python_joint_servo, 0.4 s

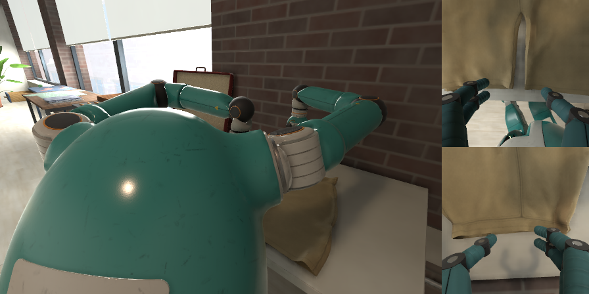R joints 106 73 -72 77 96 -91 -27, 597 -345 190, 0 -1 -100, 57 82 -1, 60, tips 0 -39 145, 12 38 146, -12 38 147. L joints 128 18 -77 108 -81 86 -9, 292 -124 188, 1 1 -100, -58 -81 -2, 83, tips 0 51 145, 12 -50 146, -12 -50 147. Torso joints 381. Base. Camera -293 -160 552, 91 14 -38, 15 -99 0
right.servo_j([1.849, 1.278, -1.257, 1.336, 1.675, -1.596, -0.475])
right.gripper.move(0.060)
right.move_thumb(0.000, -0.039, 0.145)
right.move_index(0.012, 0.038, 0.146)
right.move_middle(-0.012, 0.038, 0.147)
left.servo_j([2.230, 0.320, -1.335, 1.877, -1.418, 1.506, -0.158])
left.gripper.move(0.083)
left.move_thumb(0.000, 0.051, 0.145)
left.move_index(0.012, -0.050, 0.146)
left.move_middle(-0.012, -0.050, 0.147)
torso.move(0.381)
base.move(0.000, 0.000, 0.000)

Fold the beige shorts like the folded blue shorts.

right.servo_j([1.807, 1.208, -1.265, 1.278, 1.643, -1.546, -0.478])
left.servo_j([2.192, 0.275, -1.388, 1.919, -1.484, 1.461, -0.084])
left.gripper.move(0.084)
left.move_middle(-0.012, -0.050, 0.146)
